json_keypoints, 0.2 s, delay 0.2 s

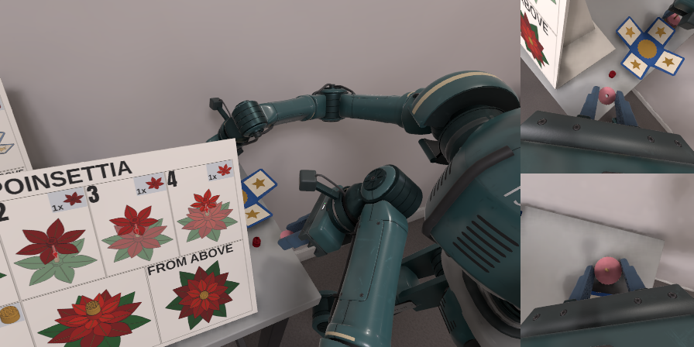R 551 -320 18, 47 -33 -82, -57 -82 1, 47. L 363 -34 85, 51 -25 -82, -44 -90 0, 29. Base. Camera 456 326 539, -5 -75 -65, -100 -1 10
{"right": {"points": [494.4, -280.2, 115.9, 569.9, -292.3, 17.4, 531.4, -347.7, 17.9]}, "left": {"points": [301.7, -4.1, 183.7, 352.4, -56.0, 85.0, 373.8, -12.1, 85.0]}, "base": [0.0, 0.0, 0.000]}

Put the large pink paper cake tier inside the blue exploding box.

{"right": {"points": [494.4, -280.3, 116.2, 568.4, -294.3, 17.7, 532.9, -345.6, 18.0]}, "left": {"points": [301.6, -4.1, 183.7, 352.8, -55.0, 85.0, 373.3, -13.1, 85.0]}, "base": [-0.1, 0.2, 0.000]}
